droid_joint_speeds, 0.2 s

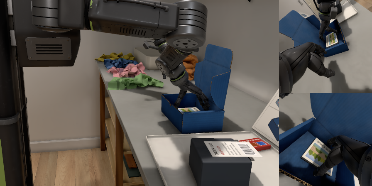R joints 87 15 -116 99 41 -67 103, 518 5 47, 0 0 -100, 100 1 0, 81, tips 13 -13 102, 17 97 100, 3 96 102, -11 96 99, -25 94 81. L joints 70 59 -81 105 93 -50 -26, 498 180 116, 0 0 -100, -42 91 0, 61, tips 13 -3 104, 18 -76 105, 3 -76 105, -11 -76 102, -23 -78 91. Torso joints 726. Base. Camera 120 -913 390, 21 94 -28, 98 -21 3

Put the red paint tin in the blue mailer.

[0.40, 0.20, 0.08, 0.60, 0.27, -0.28, 0.09, 0.00, 0.000, 0.000, 0.000, 0.000, -0.013, 0.007, 0.000, 0.000, 0.000, 0.000, 0.000, 0.000, 0.004, -0.005, 0.003, 0.00, 0.00, 0.02, 0.01, 0.00, -0.02, 0.01, 0.25, 0.000, 0.000, 0.000, 0.000, 0.000, 0.000, 0.000, 0.000, 0.000, 0.000, 0.000, 0.000, 0.000, 0.000, 0.000, -0.005, 0.000, 0.000, 0.00]
